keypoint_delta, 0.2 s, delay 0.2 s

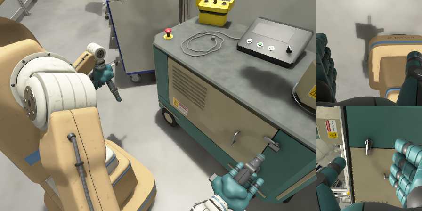R 300 704 285, 78 1 62, 1 100 -2, 99, tips 0 -64 180, 43 61 183, 14 61 183, -14 61 183, -43 61 183. L -363 784 816, -5 100 -6, 78 0 -62, 156, tips 0 97 180, 43 -93 183, 14 -93 183, -14 -93 183, -43 -93 183. Camera 1303, -5 75 66, 100 7 0

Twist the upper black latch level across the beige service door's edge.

done
